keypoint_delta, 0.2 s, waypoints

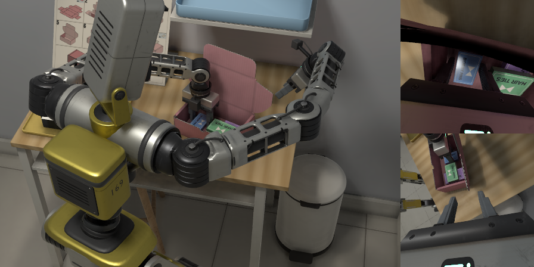R 238 1252 1433, -53 81 24, 53 10 84, 45. L -13 1440 1502, 0 100 0, 85 0 -53, 53. Base. Camera 1457, -1 71 71, 100 1 0

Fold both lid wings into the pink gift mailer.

R500500499500499501500499501 L500467500500500500500500500 B500500500
